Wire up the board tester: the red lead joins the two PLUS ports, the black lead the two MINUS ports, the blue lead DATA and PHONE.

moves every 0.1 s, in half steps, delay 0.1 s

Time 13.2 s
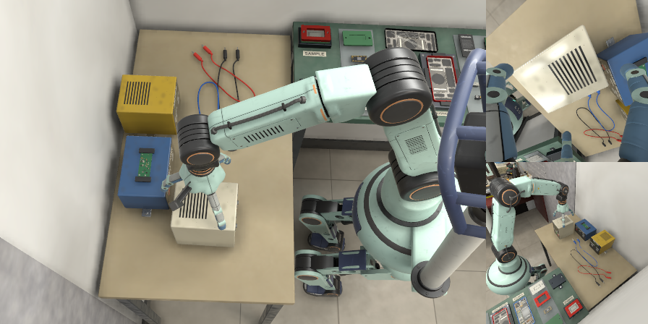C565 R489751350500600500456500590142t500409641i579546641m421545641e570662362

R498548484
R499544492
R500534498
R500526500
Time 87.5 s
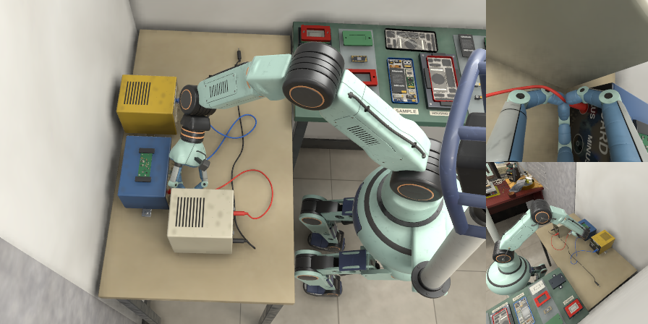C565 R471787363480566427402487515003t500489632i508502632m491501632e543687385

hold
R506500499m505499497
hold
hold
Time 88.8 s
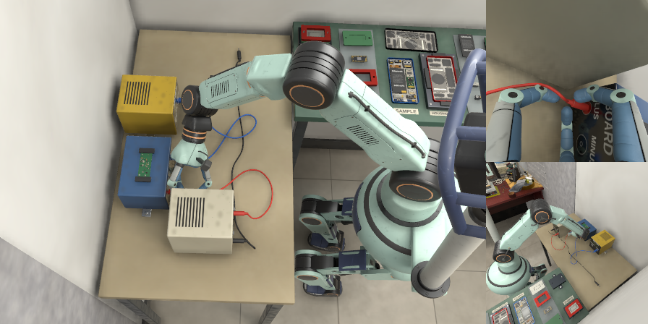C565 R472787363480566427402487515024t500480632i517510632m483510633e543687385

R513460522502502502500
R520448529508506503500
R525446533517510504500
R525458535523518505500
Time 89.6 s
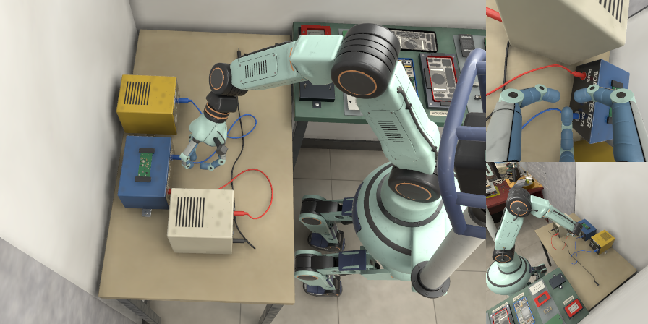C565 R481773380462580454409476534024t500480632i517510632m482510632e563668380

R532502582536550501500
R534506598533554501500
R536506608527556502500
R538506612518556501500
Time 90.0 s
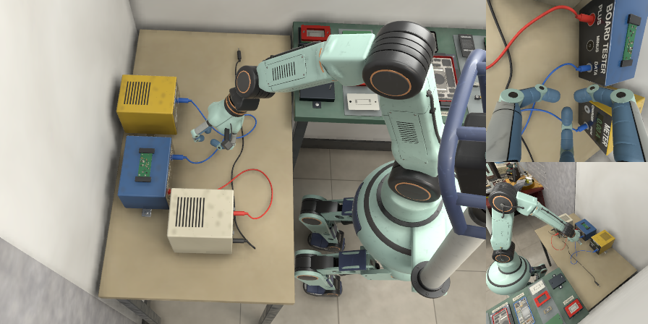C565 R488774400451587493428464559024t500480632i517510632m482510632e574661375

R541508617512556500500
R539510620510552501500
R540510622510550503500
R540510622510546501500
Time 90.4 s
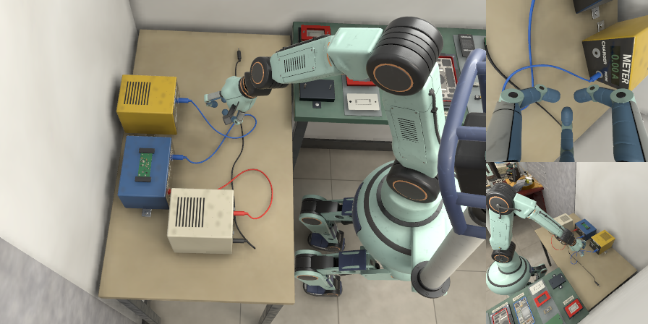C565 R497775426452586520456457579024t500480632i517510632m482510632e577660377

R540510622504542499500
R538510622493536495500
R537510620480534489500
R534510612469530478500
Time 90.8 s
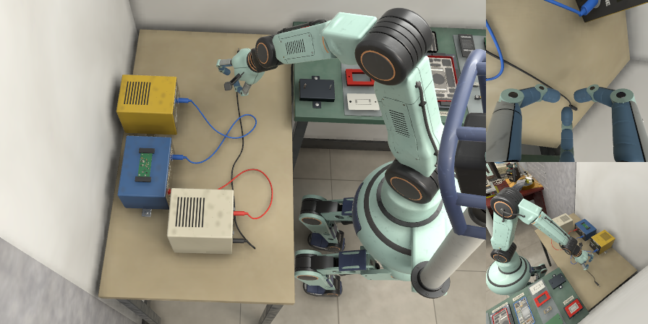C565 R506776452462587531479460589024t500480632i517510632m482510632e574663384

R528508597465524471500
R523504577467520466500
R517502562469516468500
R513502547474512471500
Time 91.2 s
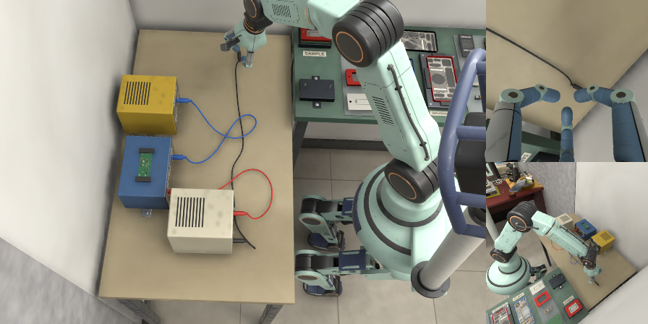C565 R513778471486598511490487599024t500480632i517510632m482510632e567673401

R509504535480510477500
R504502516492504487500
R501500504
R500498498500500500500
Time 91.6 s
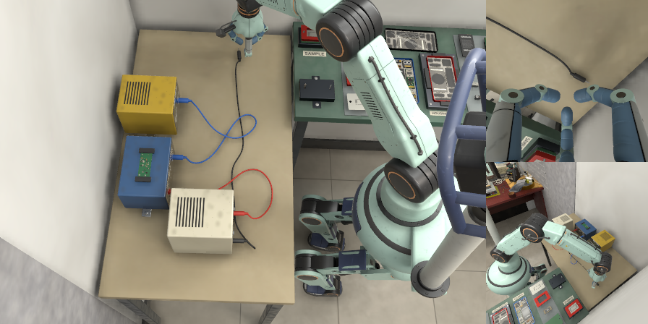C565 R515778477500600500495500600024t500480632i517510632m482510632e562683411

hold
hold
R494516501
R488534500500498500500
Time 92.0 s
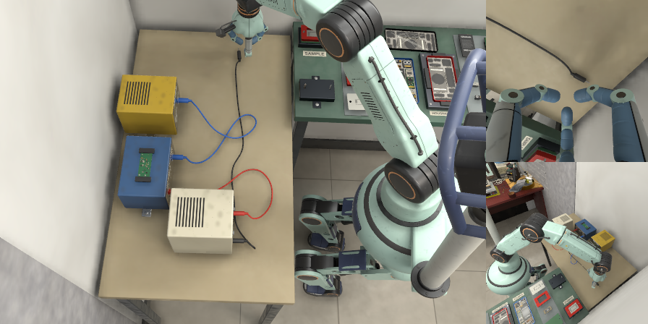C565 R515778477500600500495500600024t500480632i517510632m482510632e562683412

R482550501
R482558501500498500500
R486556500
R492550499
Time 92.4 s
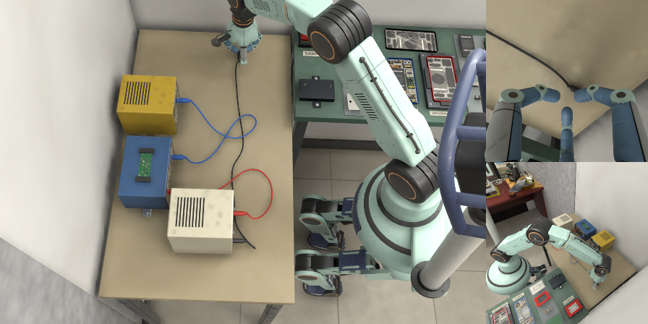C565 R511790477500600500494500600024t500480632i517510632m482510632e559689414

R496538501
R498528500t500506500i495497500m505497500
R500518500i492495500m509495500
R500508500i496497500m504498500
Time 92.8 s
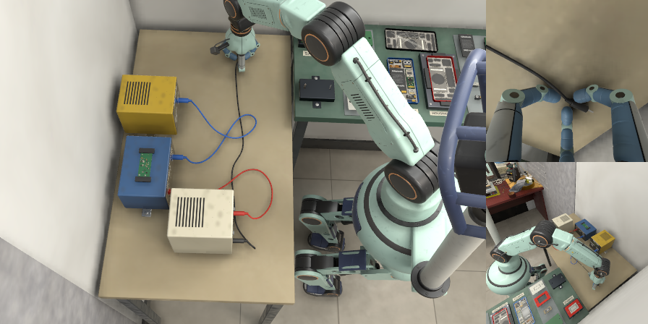C565 R511797477500600500494500600019t500483632i515509633m484509632e557693416

Rt500504500i496498500m504498500
Ri501501500m499500500
Rt500504500
Rt500501499i497498498m503498498
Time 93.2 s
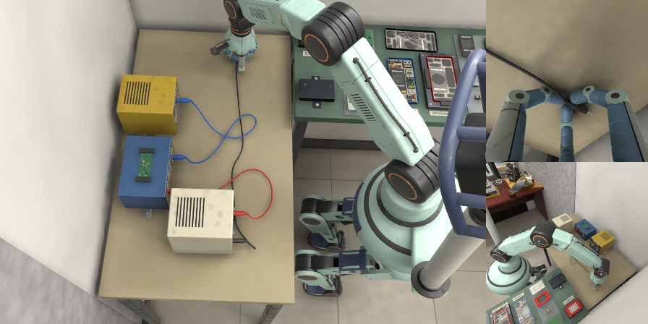C565 R510797477500600500494500600012t500487632i513507632m487507633e556693417

Rt500502497i493496496m507496496
Rt500504496i490494494m510494494
hold
hold
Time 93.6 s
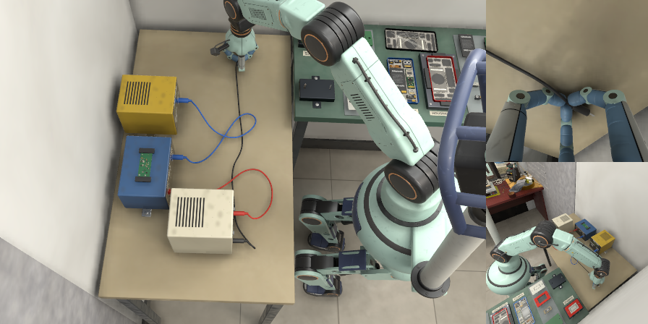C565 R511798477500600500494500600004t500490630i509504630m491504630e556693417

R500498500t500503499i493497496m507498496
hold
Rt500503499
Rt500503499
Rm508498496
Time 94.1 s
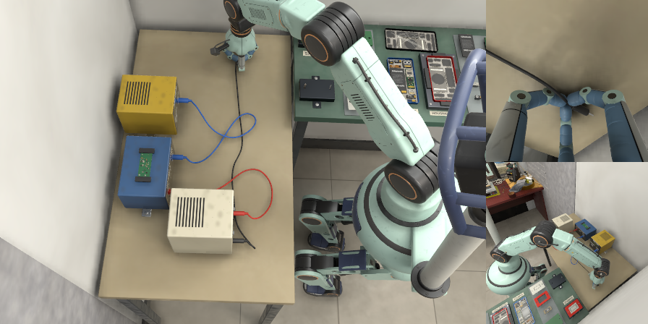C565 R511798477500600500494500600003t500491630i509504630m491503630e556693417

R500494500t500503499i492497496
R500488500
R500484500t500504498i492496495m508497495
R500480500t500502499i494498497m506499497
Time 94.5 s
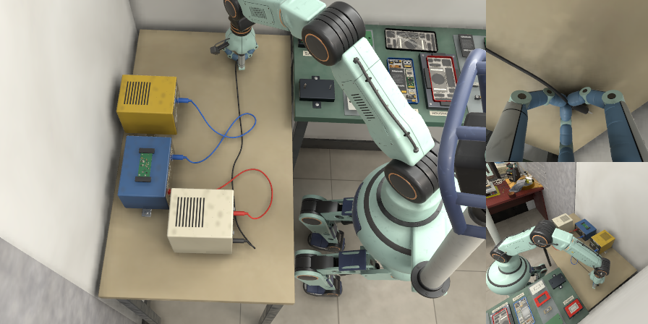C565 R511796477500600500494500600003t500491630i509504631m491503631e557693416

R502474500t500501500i496498498m504500498
R500470500i497499499m504500499
R500472500
R500474500i496498498
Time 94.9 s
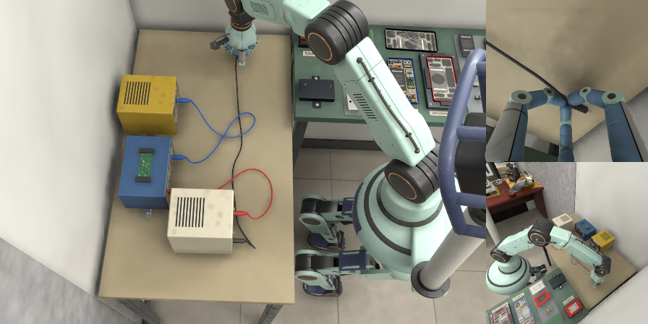C565 R511790477500600500493500600003t500491631i509504632m491503632e558690415

R500486500
hold
hold
R497482490
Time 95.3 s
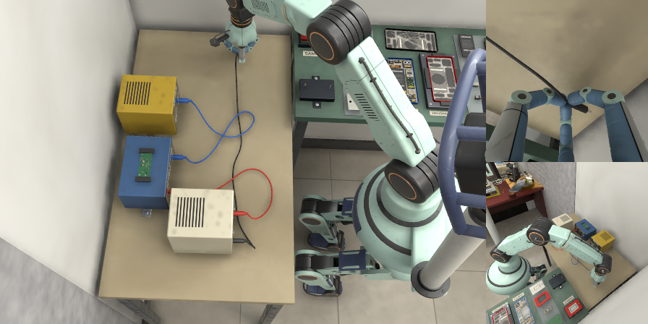C565 R511788477500600500493500600003t500490631i509504632m491503632e558689414

R492464475500498500500
R487450453500492500500
R483448436498486502500
R479464424496476503500
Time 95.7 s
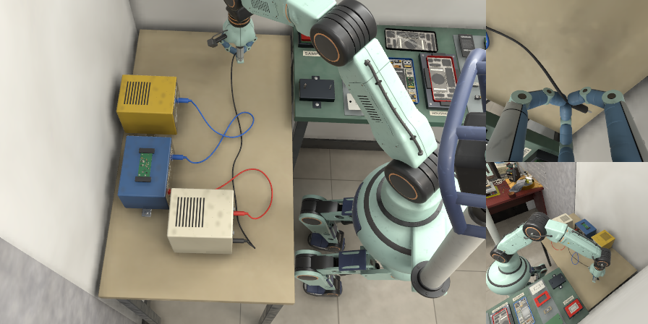C565 R508780470500600500489500599003t500490631i509504632m491503632e559684410

R478484414496466503500
R474496405495456505500
R473500397493452505500
R473500393493450505500t500502499i495498497m505499497
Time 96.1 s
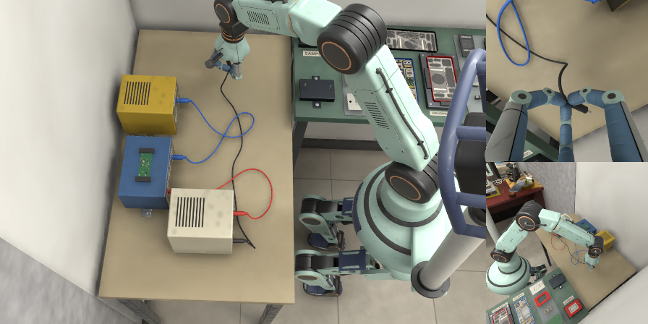C565 R503776450497600497462502593003t500490631i509504632m491503632e561677399

R473500393493450507500t500503499i494497497m506499497
R470500389493450507500t500503498i493497496
R473500393495452507500t500504498m507498496
R471500393495450509500i492496495m508497495
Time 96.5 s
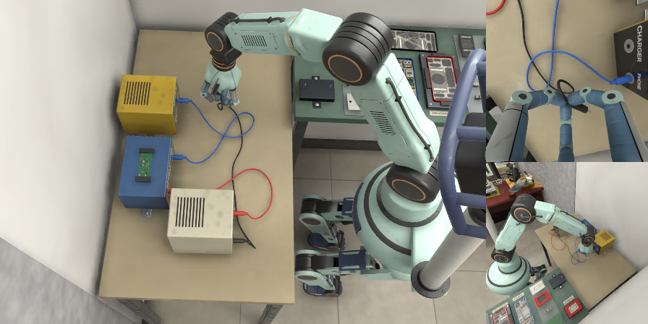C565 R496776426494599491431503572003t500491631i509505632m491503632e561672390

R470500391495450511500
R472500391495450511500
R472500391496452513500t500505497i491495494m509497494
R473500395496454513500i491496495m508498495
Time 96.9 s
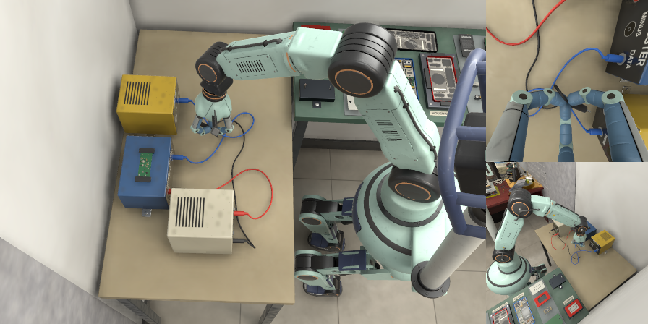C565 R490776402491599486409497541002t500491631i509504632m492502632e562669381

R473500397495452511500i491495494m509497494
R475506409497458510500i490495494
R477516424497466508500i492496495m508498495
R478532447497476507500t500503498m507499496
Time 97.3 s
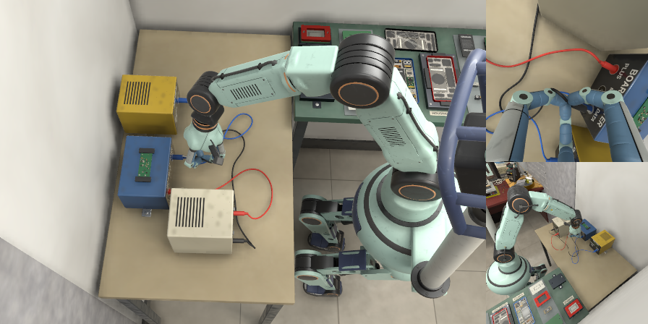C565 R484777381488598481401490509001t500492631i508504632m492502632e561668375

R479546469499486504500i493496496
R486546488498494502500
R493534497
R496518501500500500500
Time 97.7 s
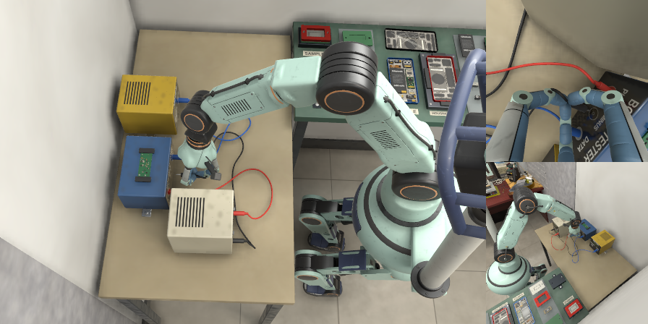C565 R480786375488597479401488500002t500492632i509504632m492502632e555672374

hold
R500500500
hold
R500500500500500502500
R495500505499498506500
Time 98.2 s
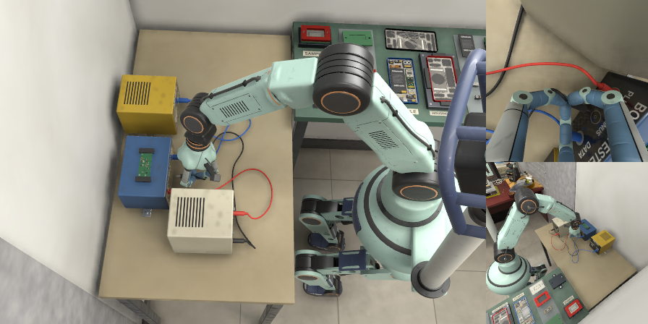C565 R479788375488597479401488500002t500492632i509504632m492502632e554674374

R489500510497496510500
R489502508499496508500
R492502503
R492500501
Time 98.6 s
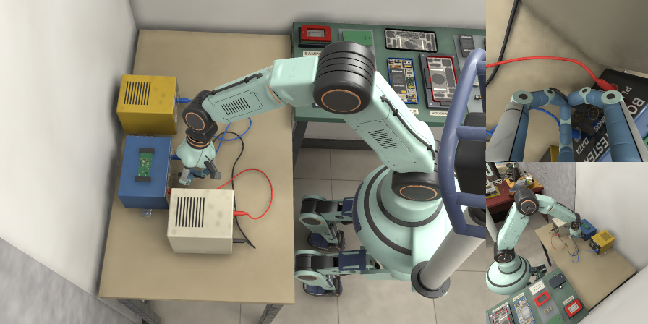C565 R478788376483596478402482498002t500492632i509504632m492502632e554673375

R492500501
R492500499
R492498499
R490498501i492497495
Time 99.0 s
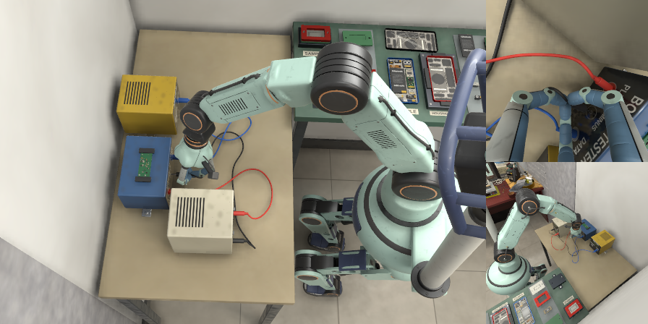C565 R476788376483596478402482498002t500491632i509504632m491502632e553674375

R490500501t500505497i491496494m509499495
Ri492497495m508499496
Ri491497494m508499495
R496500501t500506497i490496494m509498495
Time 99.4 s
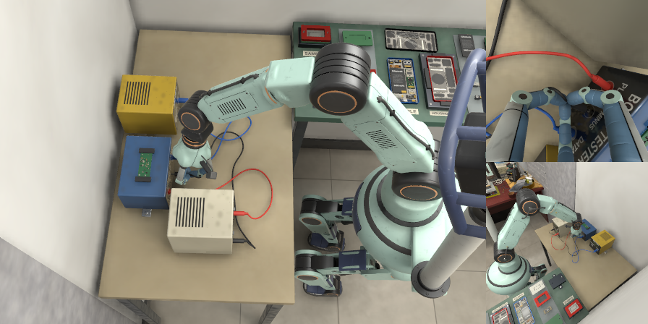C565 R475788376483596478402482498002t500491632i509503632m492501632e552675375

Rt500506496i490496493m510498494
R494500501
R488500500500504500500
R482500501500506500500
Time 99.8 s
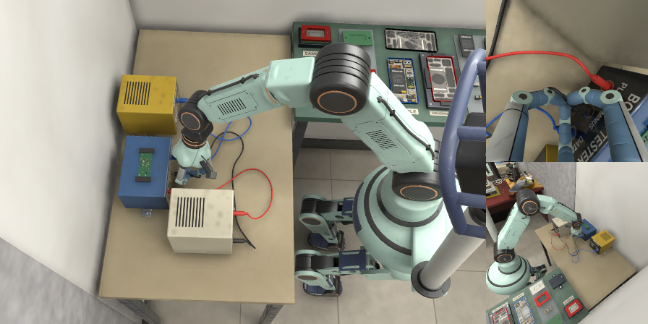C565 R475788377483596478402482497001t500491632i508503632m492501632e552675375

R480500501
R478500501500502500500
R474500500
R470498500
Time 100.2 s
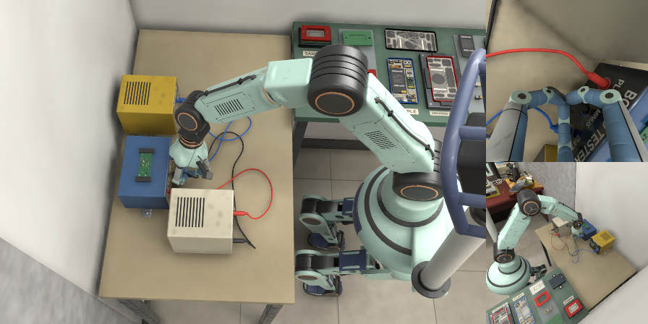C565 R473788377483596479401483500002t500490632i509501632m492499631e551676375

R476500501
R482500501
R492502501
R502502502
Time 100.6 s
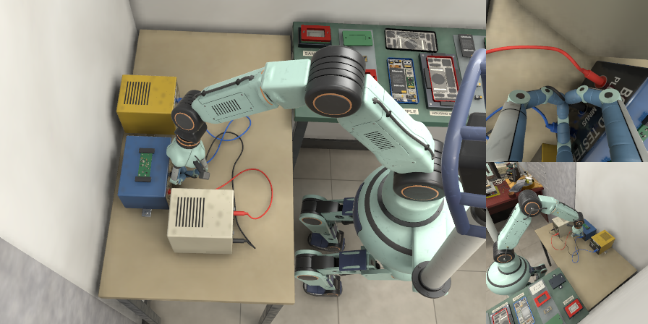C565 R471787376483596479402483500003t500488632i509500632m492497631e550677375

R510502501
R512502500
hold
R506502499t500506496
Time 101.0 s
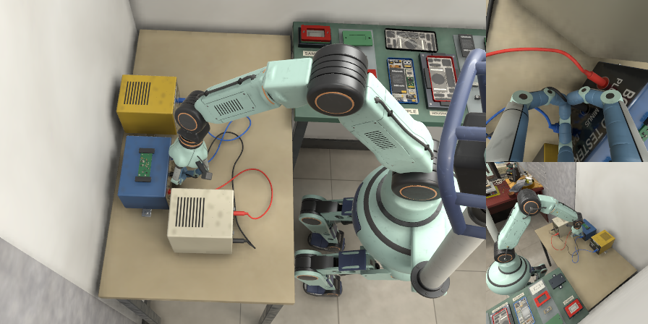C565 R473788377482596479402482501001t500492632i509503632m493501632e552675375

R506502499
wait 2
R500502500t500501497i494497495m505500496
R496502501t500493500i502502499m497504500
Rt500488500i508505500m491507501
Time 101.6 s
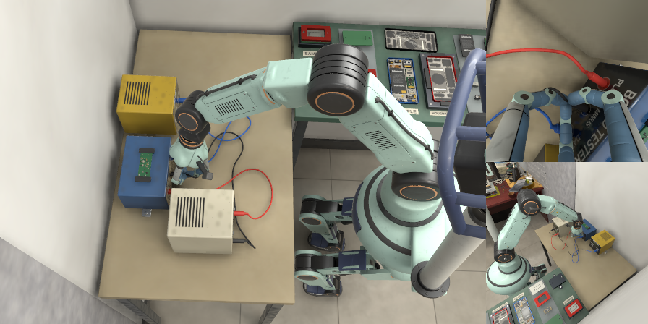C565 R473788377483596479402482500001t500492632i509504632m492502632e552675375

R498500500t500488501i508506501m490508501
Rt500491501i508506502m491508502
Rt500494501i503503501m493505502
Ri501501500m494504502
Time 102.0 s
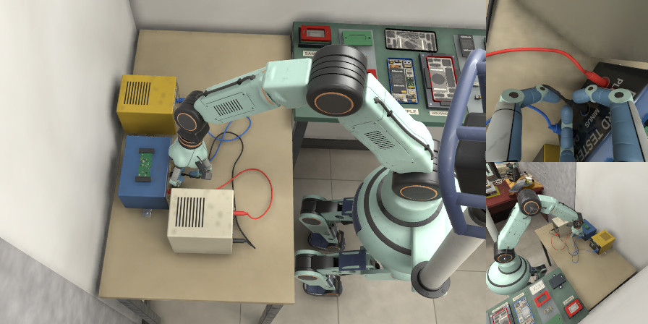C565 R473788376483596479402482500021t500480632i517509632m486509631e551676375

Rt500499500m494503502
Rm494503502
R500492502t500501500m494503502
R506476501t500501500m493503502
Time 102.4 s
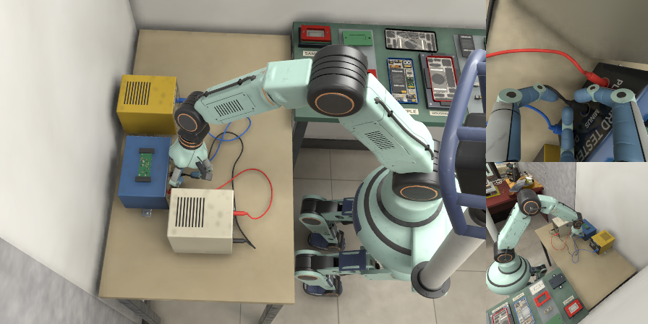C565 R473788376483596479402482501025t500478632i518510632m484510632e551676375

R516454502501500504500t500502500m495502502
R524436501501500510500m500499500
R528428498501500518500m504498499
R530428498500500528500
